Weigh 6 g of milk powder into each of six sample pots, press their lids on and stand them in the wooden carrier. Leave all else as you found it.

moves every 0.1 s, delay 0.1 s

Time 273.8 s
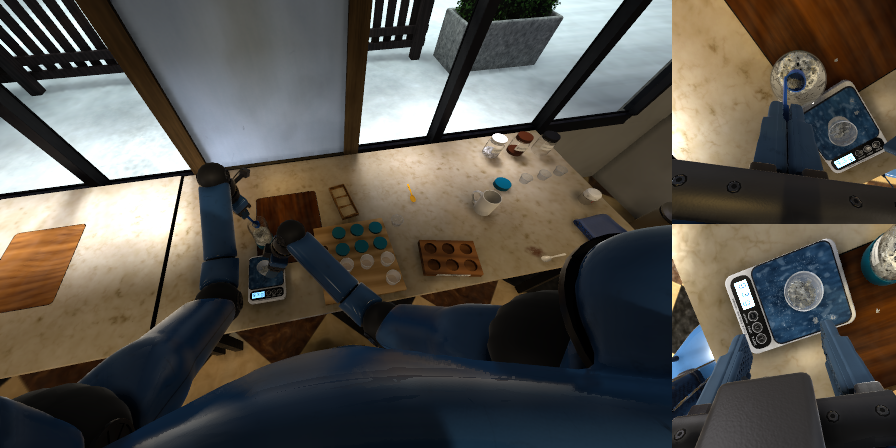C558 R447695328458591499497500600066e531649274 L422678367498599514581510442006e438639281 E490557

L507528507491500509500
L507531505495500506500
L506533503498500503500
L503527501
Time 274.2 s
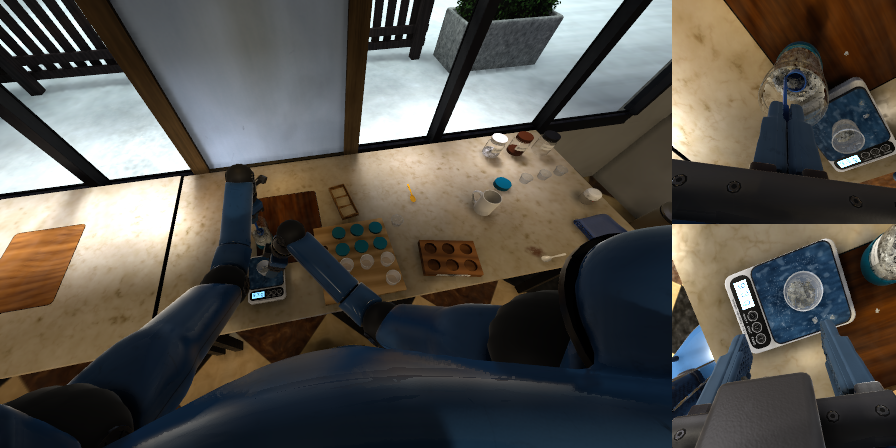C558 R447695327458591499497500600066e531648274 L425691369487599502580512441006e442633288 E490557

L500519499
L497512498499500502500
L496506498497500505500
L496496498496500508500
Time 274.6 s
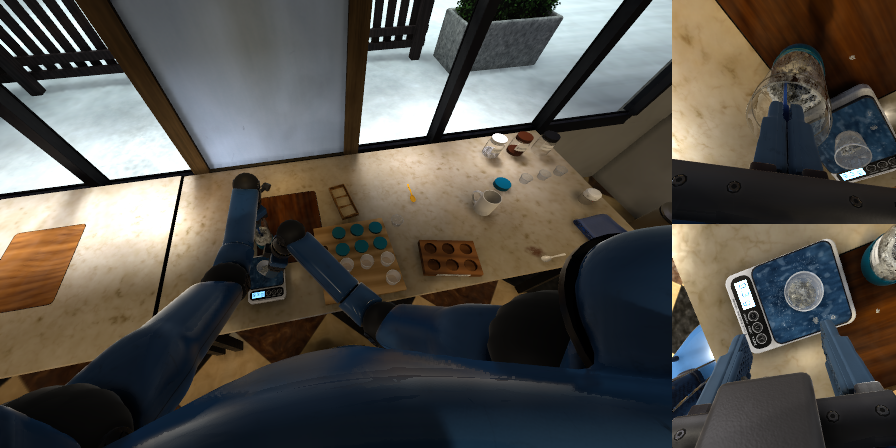C558 R447695328458591499497500600066e531649274 L425699369484599500579513441006e443632290 E490557

L496487497496500508500
L497479498497500504500
L498475500499500498500
L498479499504500492500
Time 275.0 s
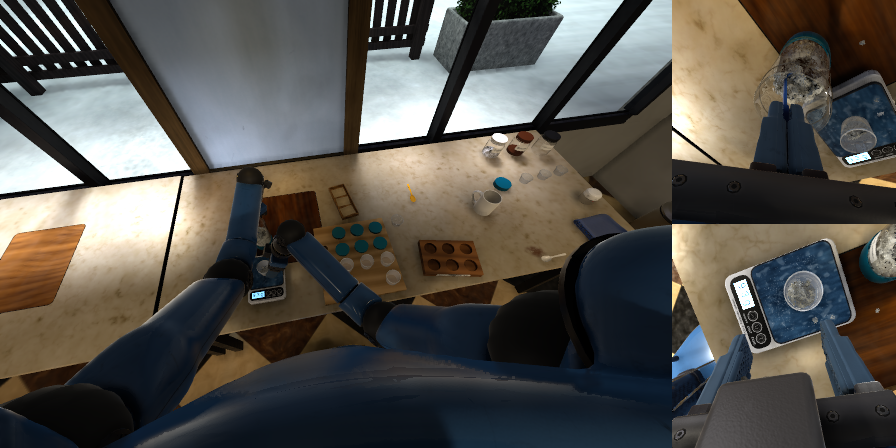C558 R447695327457591499497500600066e531649274 L424694368476597496578517440006e444631291 E490557

L498486497509500488500
L497490495512500487500
L496491494513500487500
L495493492514500488500
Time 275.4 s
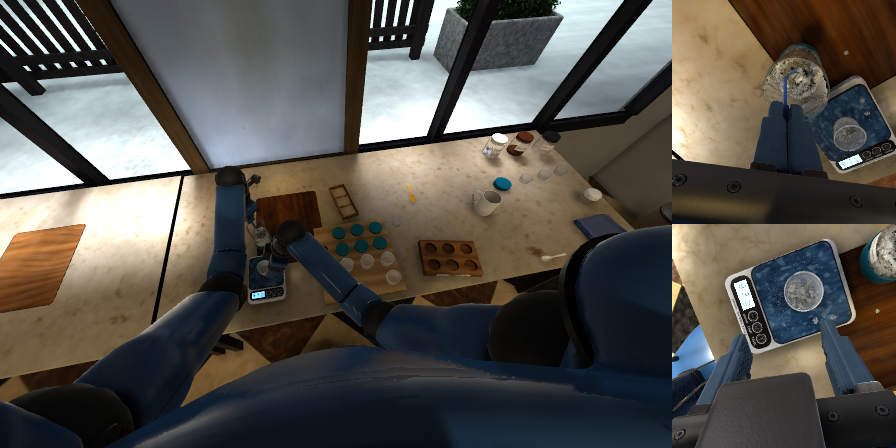C558 R447695328458591499497500600066e531648274 L423686367493599510581511442006e441636284 E490557

L493494491515500489500
L493495490514500489500
L493495491514500489500
L493496492514500489500
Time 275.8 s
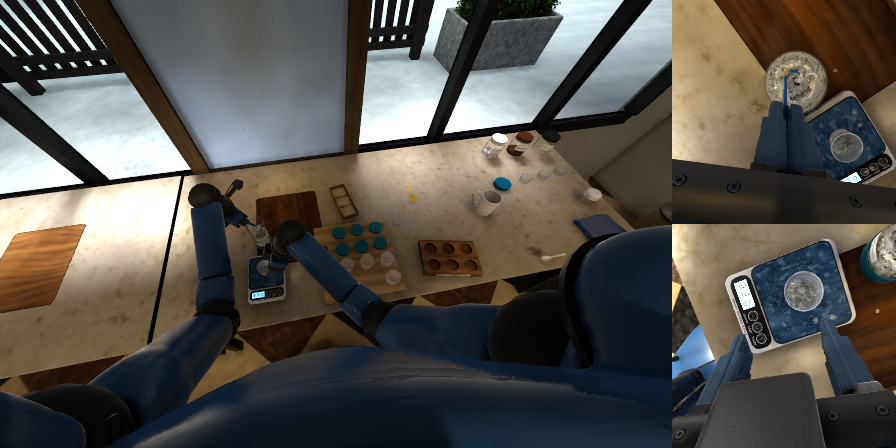C558 R447695328457591499497500600066e531649274 L420684364508595529582510444006e437644271 E490557

L495494493512500491500
L499482498503500498500
L504470503494500504500
L507469498490500507500
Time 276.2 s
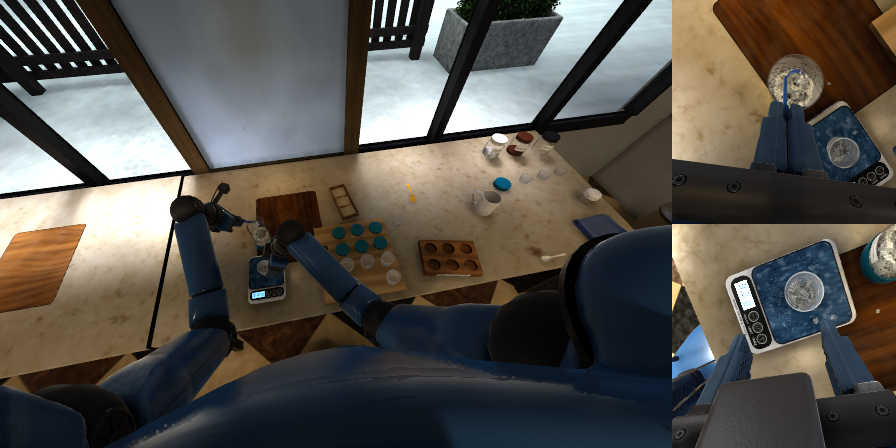C558 R447695328458591499497500600066e531649274 L419677361517589542583510445006e436647264 E490557

L509476489490500507500
L510488476493500505500
L510498465496500504500
L510510461
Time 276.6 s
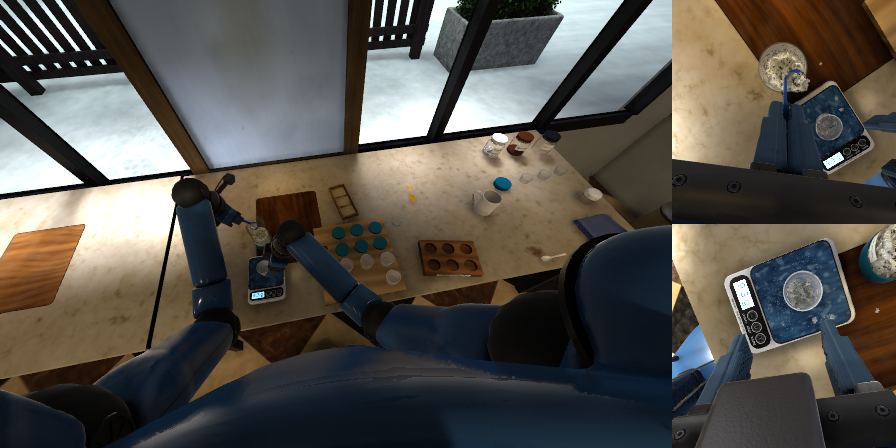C558 R447695327457591499497500600066e531648273 L422669354509595531582510444006e437646267 E490557

L509518463499500500500
L508526468500500499500
L507531472501500498500
L507533473502500498500
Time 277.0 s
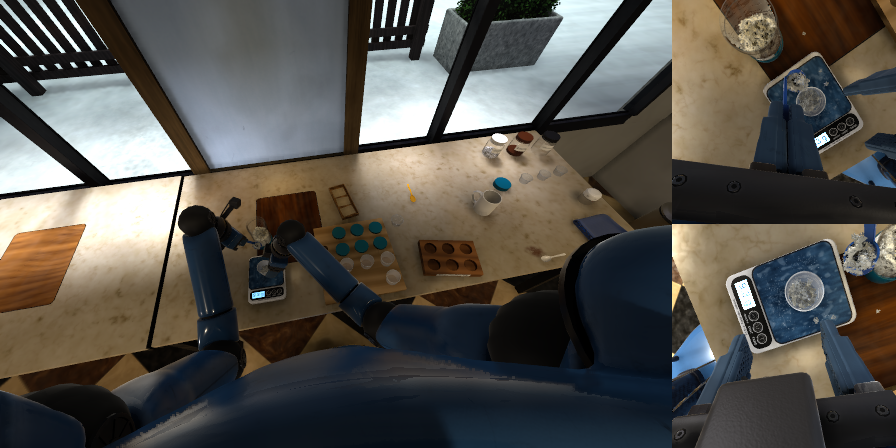C558 R447695328458591499497500600066e531649274 L426676341508595530582510444006e442652253 E490557

L506531474503500497500
L502523480507500495500
L498514487511500492500
L496510491513500490500
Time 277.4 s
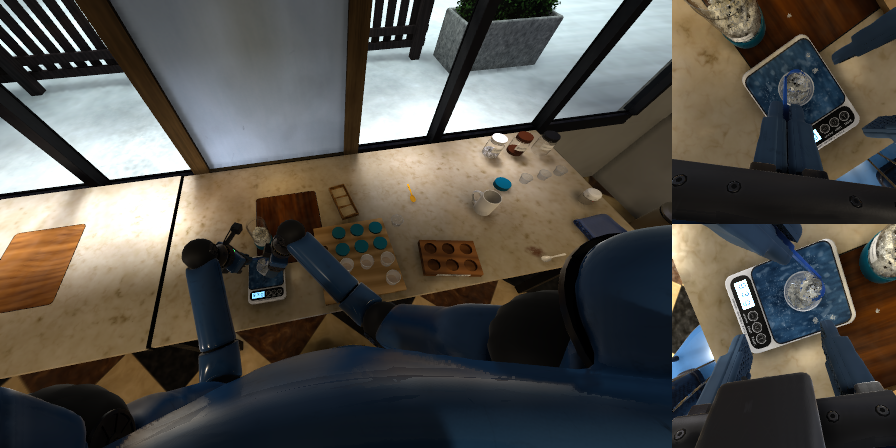C558 R447695328457591499497500600066e531648274 L429689330513592536583510445006e447654236 E490557

L495509492514500489500
L495510493515500489500
L495509494515500490500
L496508495512500491500
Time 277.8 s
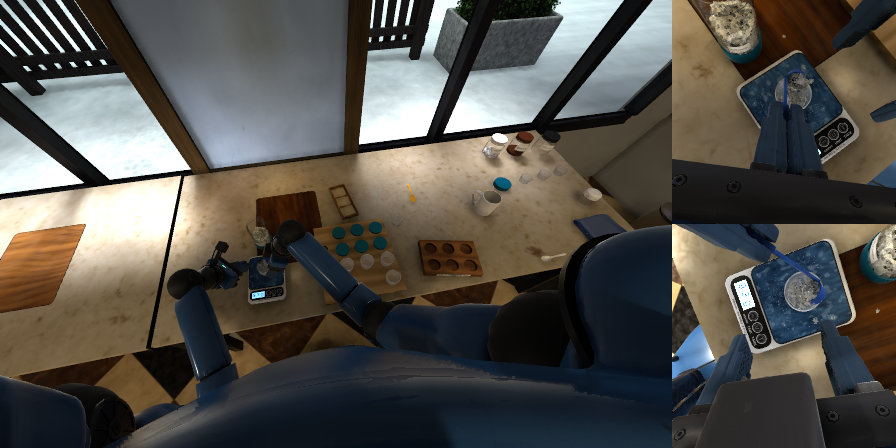C558 R447695328458591499497500600066e531649274 L427694326527579554584508446006e452654226 E490557

L497507496510500493500
L498504498506500496500
hold
L500500500
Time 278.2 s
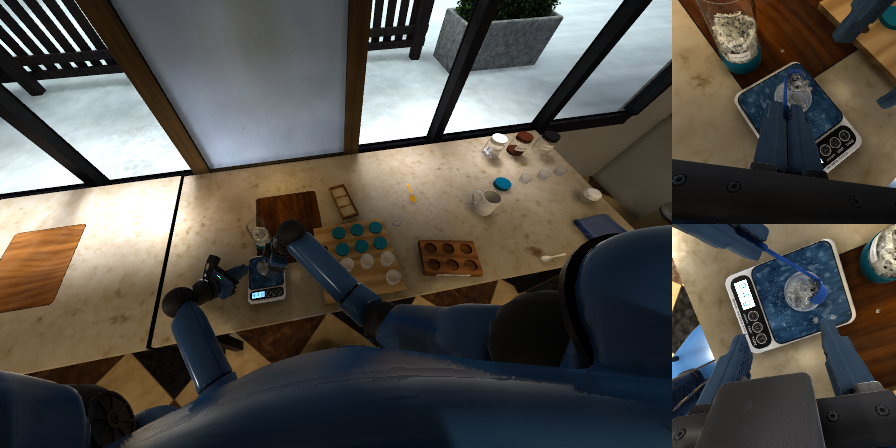C558 R447695328458591499497500600066e531649274 L425697325535567566585507448006e455654223 E490557

hold
hold
hold
hold
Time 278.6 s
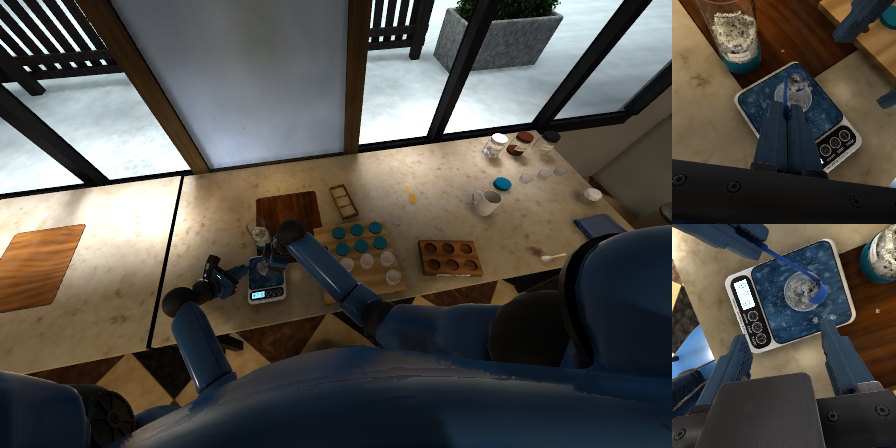C558 R447695328458591499497500600066e531649274 L425697324535567566585507448006e454654223 E490557

hold
hold
L499511498510500491500
L497518496518500485500
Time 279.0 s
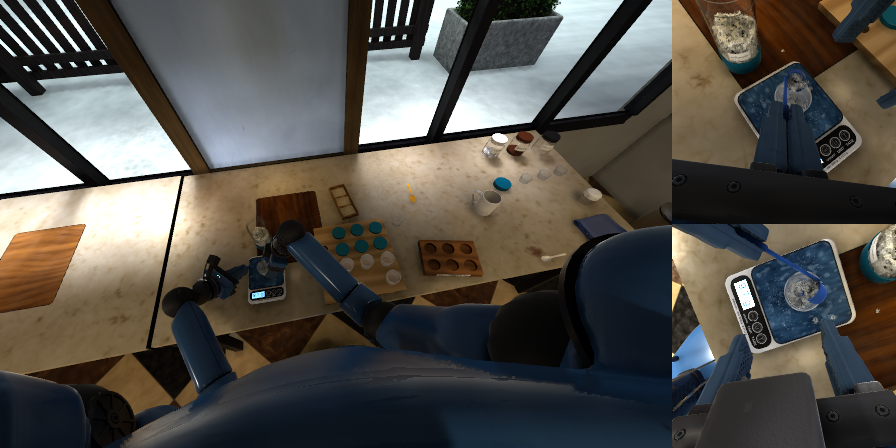C558 R447695328458591499497500600066e531649274 L425697325536565567585507447006e454654223 E490557

L498507498507500495500
L501492503491500508500
L503491503489500508500
L502496501
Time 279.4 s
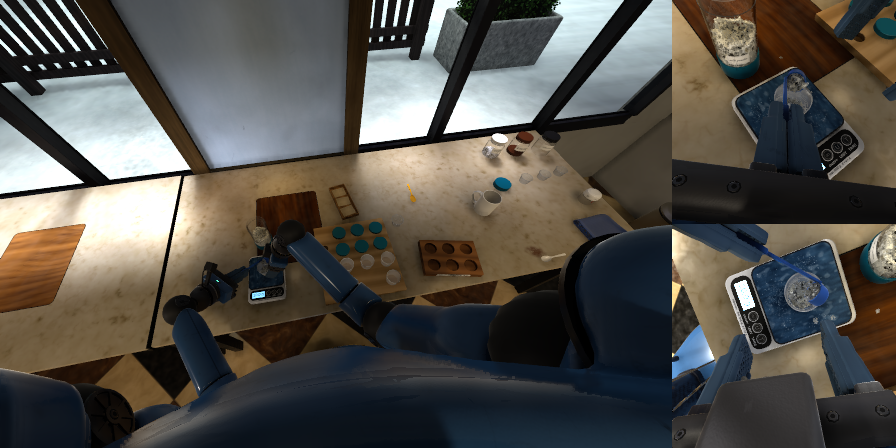C558 R447695328458591499497500600066e531649274 L425699325538561569585506448006e455654224 E490557

hold
hold
hold
hold
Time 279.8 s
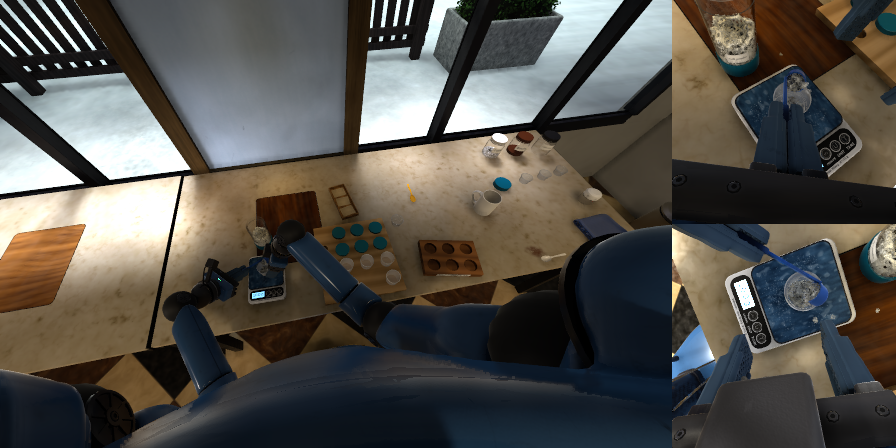C558 R447695328458591499497500600066e531649274 L425699325538563568585506448006e455654224 E490557

L498509497511500492500
L497518494521500484500
L495518493522499483500
L497504498506499495500
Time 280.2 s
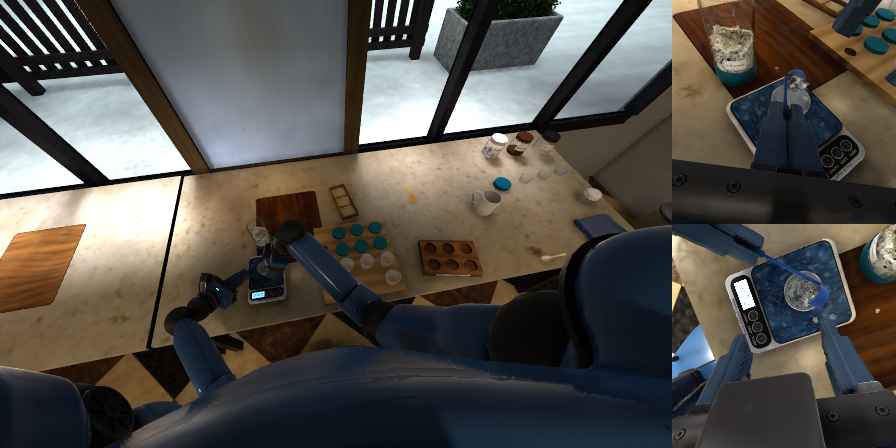C558 R447695328457590499497500600066e531649274 L425703323544546577585504448006e454654225 E490557

L501491502491500508500
L503490502490500509500
hold
L500499500
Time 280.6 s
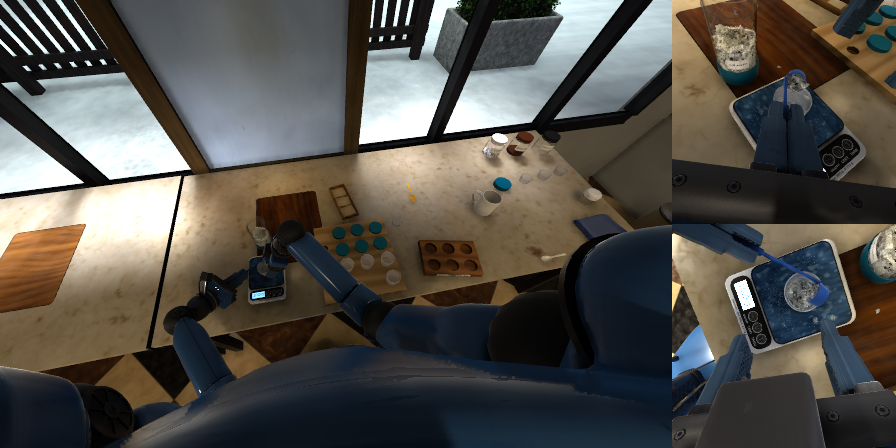C558 R447695327458591499497500600066e531648274 L425702323543548576586505449006e455654224 E490557

hold
hold
hold
L500507499508501494500
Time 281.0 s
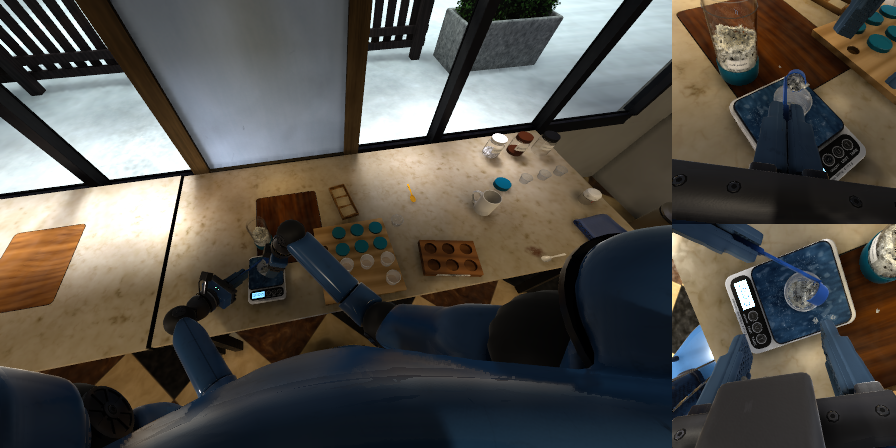C558 R447695328458591499497500600066e531648274 L424702323543548576586505449006e455654224 E490557

L499514497516501487500
L497516496519500485500
L496513497516499488500
L498502499502499498500
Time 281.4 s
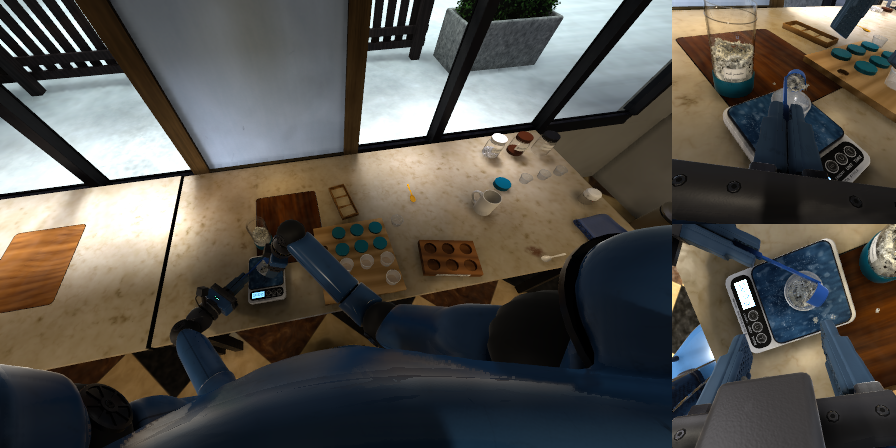C558 R447695328457590499497500600066e531649274 L423707322549522584586501449006e450654229 E490557

L501491501489500508500
L503490500489500509500
L502495499
hold
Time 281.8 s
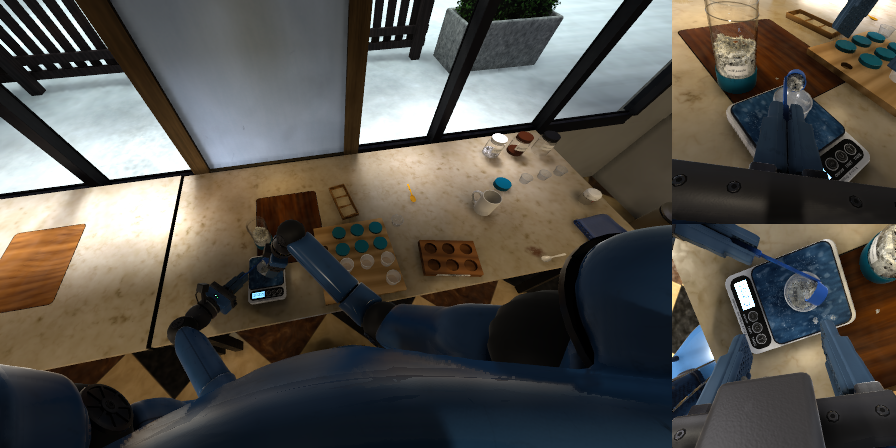C558 R447695328457591499497500600066e530649274 L423705322547533582586503449006e452654228 E490557

hold
hold
hold
L501495501496500503500
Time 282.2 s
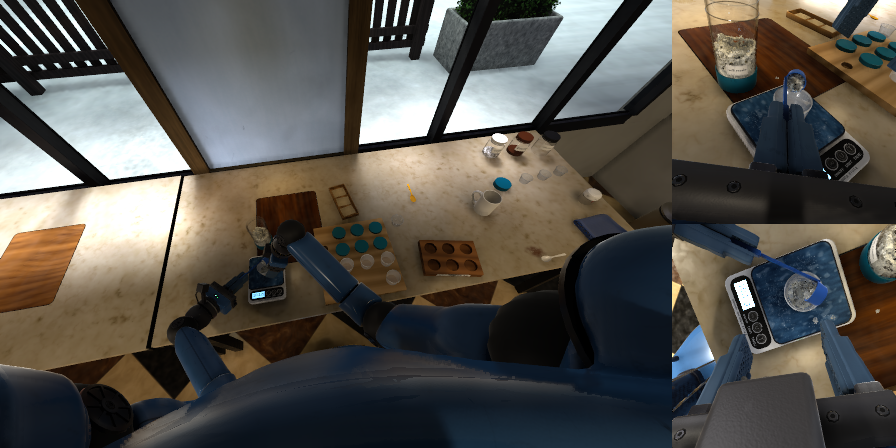C558 R447695327458591499497500600066e531648274 L424705322547533582586503449006e453654227 E490557

L502491501491500507500
L503488502488500509500
L503487504487500510500
L503487505486500511500
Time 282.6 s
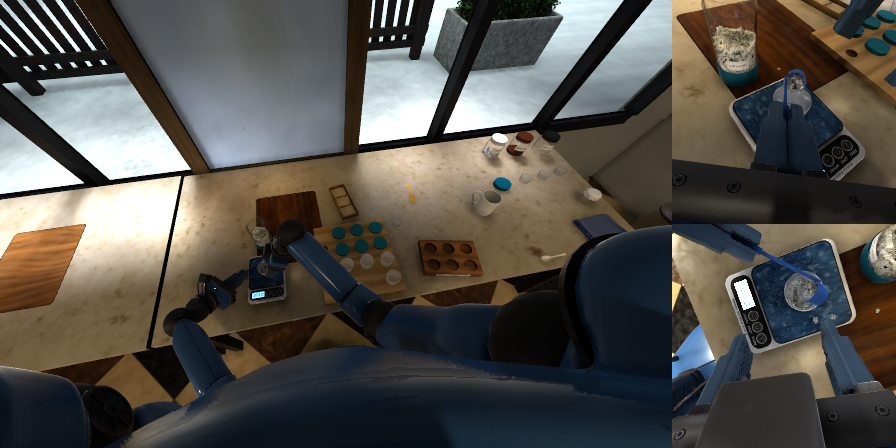C558 R447695328457591499497500600066e531649274 L424701323543549576586504449006e455654225 E490557

L502487505485500511500
L503487506485500511500
L503485508487500511500
L500477514490501508500
